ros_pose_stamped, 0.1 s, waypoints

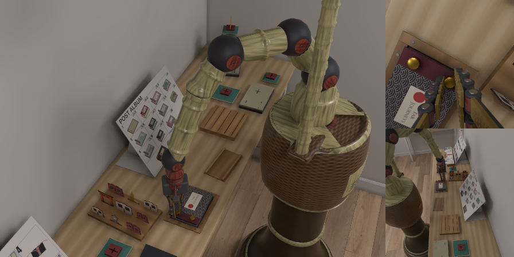R 296 486 49, -1 -1 -100, 71 71 -1, 16. Base. Camera -431 1282 1447, 46 -57 -67, -79 -62 -1
pose: {position: {x: 0.2957, y: 0.4864, z: 0.0490}, orientation: {x: -0.382, y: -0.924, z: 0.004, w: 0.002}}
gripper: {position: 0.0159}
base: {forward: 0.0000, left: 0.0000, turn_left: 0.000}

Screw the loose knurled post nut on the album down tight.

pose: {position: {x: 0.2958, y: 0.4864, z: 0.0492}, orientation: {x: -0.513, y: -0.859, z: 0.003, w: -0.001}}
gripper: {position: 0.0091}
base: {forward: 0.0004, left: 0.0008, turn_left: 0.000}
